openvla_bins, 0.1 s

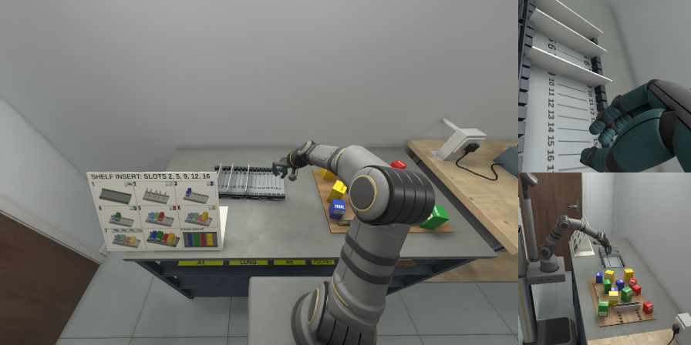R 87 11 764, 4 63 77, -73 -51 45, 13, tips 13 27 105, 20 52 105, 6 52 105. Base. Head 0 46. Camera 682, 0 -70 -72

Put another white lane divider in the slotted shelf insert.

145 130 123 127 145 146 39 128 128 128 128 128 128 128 128 128 128 128 128 128 128
